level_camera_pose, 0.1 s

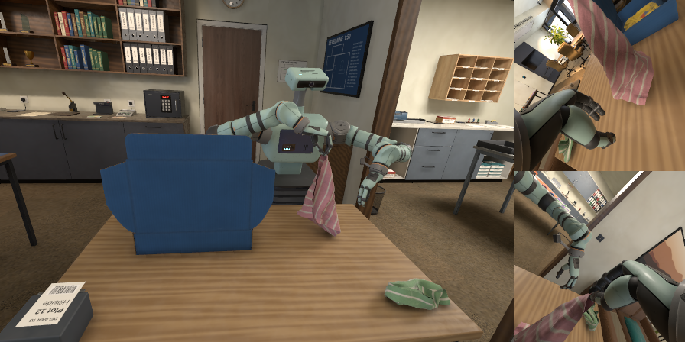R 253 233 841, 33 94 -10, 90 -34 -27, 0, tips 13 36 103, 19 43 105, 4 37 102. L 428 414 838, 0 100 0, 67 0 74, 33, tips 12 -16 105, 18 -61 105, 3 -62 105. Base. Camera 566, 2 35 94, 100 -5 0
R563558460533594490590466473000t500500500i500500500m500500500 L607603460500600500567500574033t500500500i500500500m500500500 B500500500

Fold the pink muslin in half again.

R563550461536592487587462470000t502519490i497484492m500498499 Lm500500499
